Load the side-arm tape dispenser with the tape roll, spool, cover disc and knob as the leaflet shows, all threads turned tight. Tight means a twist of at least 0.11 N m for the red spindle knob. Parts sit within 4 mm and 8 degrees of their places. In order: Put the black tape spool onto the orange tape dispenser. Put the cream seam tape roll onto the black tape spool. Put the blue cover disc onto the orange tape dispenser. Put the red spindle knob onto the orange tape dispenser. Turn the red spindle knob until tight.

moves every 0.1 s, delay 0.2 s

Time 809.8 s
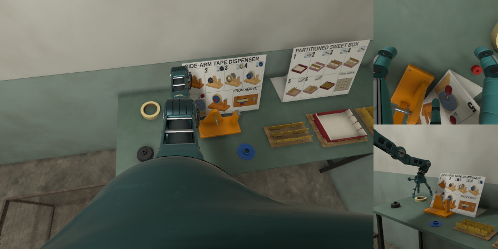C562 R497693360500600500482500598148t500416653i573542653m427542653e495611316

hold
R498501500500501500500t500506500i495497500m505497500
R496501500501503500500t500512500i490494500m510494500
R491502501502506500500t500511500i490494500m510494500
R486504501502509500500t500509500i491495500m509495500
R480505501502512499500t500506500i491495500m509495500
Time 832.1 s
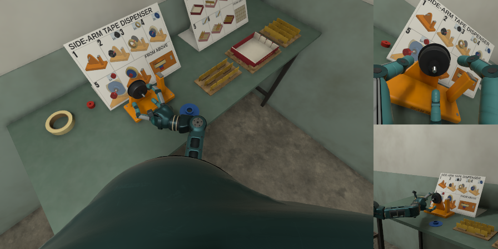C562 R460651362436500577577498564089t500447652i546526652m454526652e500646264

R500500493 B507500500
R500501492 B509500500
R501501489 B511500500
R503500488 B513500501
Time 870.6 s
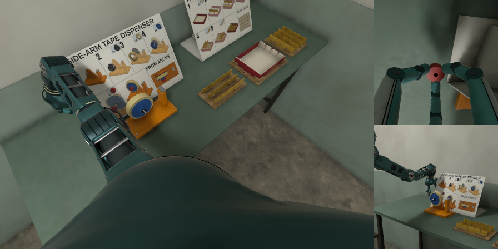C562 R393659351509599508596489526026t500479651i518511651m481511651e448605301

Ri475484484m525484484 B463500500
Ri475484484m525484484 B468500500
Ri475484484m525484484 B482500500
Ri475484484m525484484
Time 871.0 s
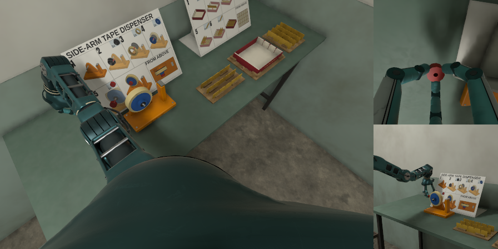C562 R393659351509599508596489526026t500479651i518511651m481511651e448605301

Ri475484484m525484484
Ri475484484m525484484
Ri475484484m524484484
R501496496500500500500i475484484m524484484
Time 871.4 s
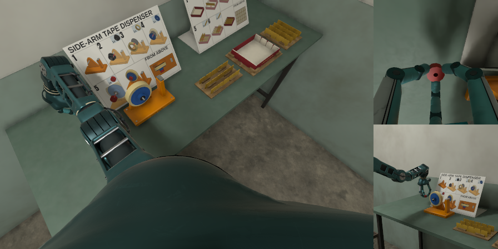C562 R393659351509599508596489526026t500479651i518511651m481511651e449605301

Ri475484484m524484484
Ri475484484m524484484
Ri476484484m524484484
Ri476484484m524484484
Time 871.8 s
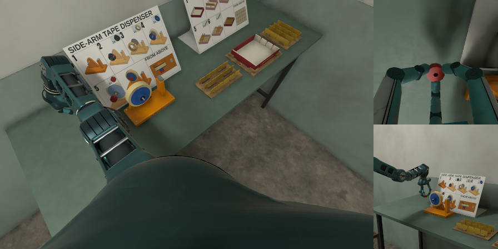C561 R393658352509599508596489526026t500479651i518511651m481511651e448605303

Rt500522488i476484484m524484484
R502499499i476484484m524484484
R503499500502499501500i476484484m524484484
R506500500503498501500i476484484m524484484
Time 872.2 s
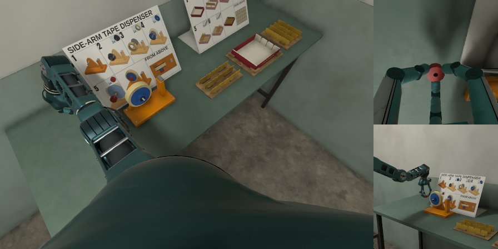C562 R393659351509599508596489526026t500479651i518511651m481511651e448604302

R509500499505497502500i476483484m524483484
R514499497508495503500i476483484m524483484
R518498496510494504500i476483484m524483484
R522498496511494505500i476483484m524483484
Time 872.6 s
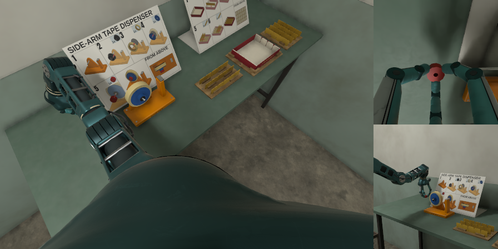C562 R396659351507599513596490528026t500479651i518511651m481511651e451610299

R525498496512494506500i476483484m524483484
R527498495514493507500i476483484m524483484
R528497494515493507500i476483484m524483484
R530497494515493507500i476483484m524483484
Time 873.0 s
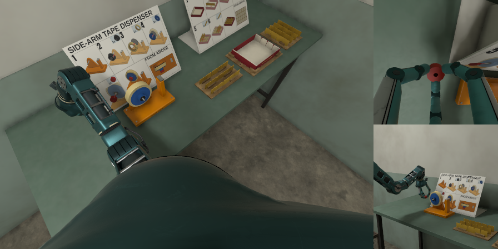C562 R404658350497596529593492535026t500479651i518511651m481511651e461625291

R530497494516493507500i476483484m524483484
R530498495516493507500i476483484m524483484
R531498495516493507500i476483484m524483484
R531497495516493507500i476483484m524483484
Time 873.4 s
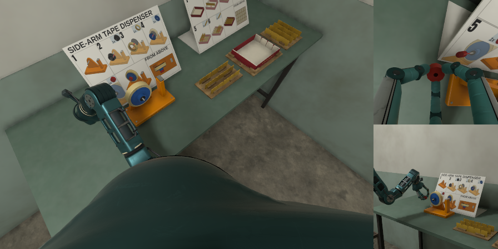C562 R417656348483585550590493543026t500479651i518511651m481511651e475638279

R531497495516493507500i476483484m524483484
R532497495516494507500i476483484m524483484
R532497496517494507500i476483484m524483485
R531498497517494507500i476483484m523483485
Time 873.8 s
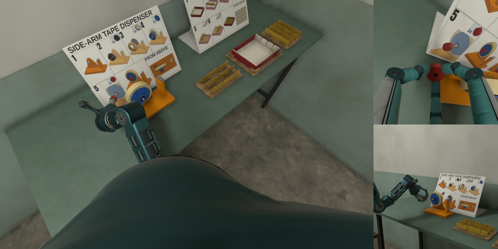C562 R430654346468568566586491551026t500479651i518511651m481511651e488645265

R531498498517495506500i476483484m523483484
R531498499517496506500i476483484m523483484
R531498500517495507500i476483484m523483485
R530499502518496507500i476483484m523483485
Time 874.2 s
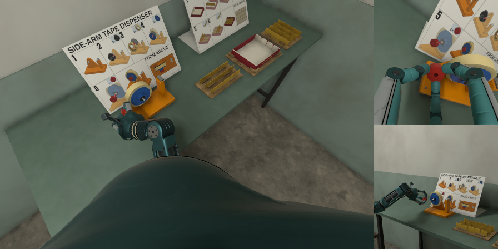C562 R443652345456546577582487556026t500479651i518511651m481511651e496648250

R530500503518497506500i476483484m523483485
R528500503517497506500i476483484m523483485
R527500503517497507500i476482484m523482485
R523501503515498506500i476482484m523482485
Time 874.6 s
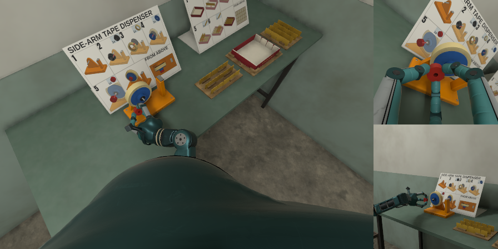C562 R456651345447520582580480556026t500479651i518511651m481511651e497648243

R518501503512498505500i476482484m523482485
R513501502508499504500i476482484m523482485
R509501501505500502500i476482484m523482485
R504500500i477482484m523482485
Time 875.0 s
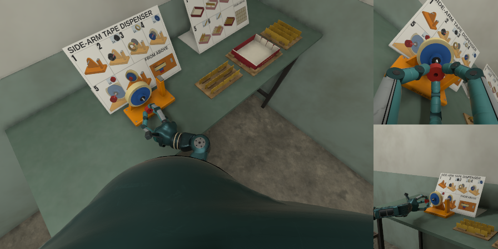C562 R466651346443497582580476555026t500479651i518511651m481511651e497648245

R501500500501500500500i477482484m523482485
Ri477482484m523482485
Ri477482484m523482485
Ri477482484m523482485
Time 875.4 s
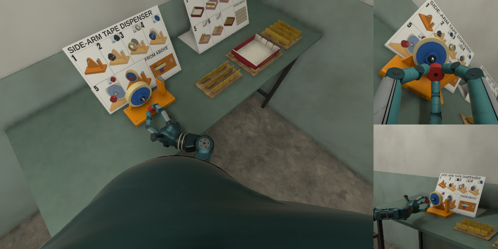C562 R468651346443492582580474554026t500479651i518511651m481511651e497648245

R496500504i477482484m523482485
R492500510i477482484m523482485
R487500515i477482484m523482485
R484501519500499500500i477482484m523482485
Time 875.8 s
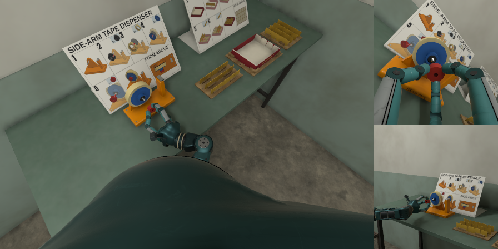C562 R467651348443492582580474554026t500479651i518511651m481511651e497648246

R486500517i477482484m523482485
R490500511t500523488i477482484m523482485
R494500506i477482484m523482485
R496500505i477482484m522482485
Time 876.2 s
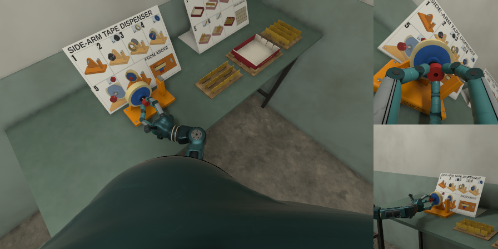C562 R462651355442491581580474554026t500479651i518511651m481511651e499648252

R496500505i477482484m522482485
R497500504i477482484m522482485
Rt500522488i477482484m523482485
Ri477482484m523482485
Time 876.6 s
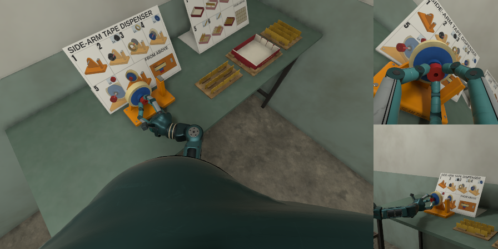C562 R460651357442492581580474555026t500479651i519511651m481511651e498647254

Ri477482484m522482485
R499500502i477482484m522482485
R499500502499500501500i477482484m522482485
R499500502494500507500i477482484m522482485
R499500502487500515500i477482484m522482485
R499500501479501524500i477482484m522482485
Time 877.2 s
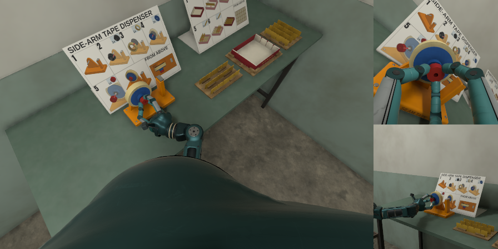C562 R459651357442492581580477556026t500479651i519511651m481511651e498647255

R499499501474501530500i477482484m522482485
R499499501472501533500i477482484m522482485
R499499502471500534500i477482484m522482485
R499499502474500530500i477482484m522482485
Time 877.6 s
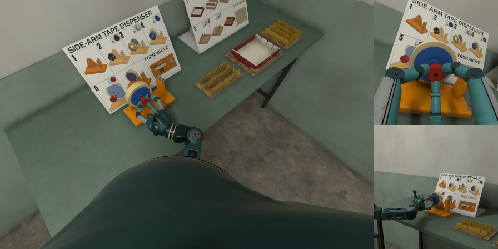C562 R460651357444497583580525555026t500479651i519511651m481511651e498647254

R499500501480501524500i477482484m522482485
R499500501488501515500i477482484m522482485
Ri477482484m522482485
Ri477482484m522482485
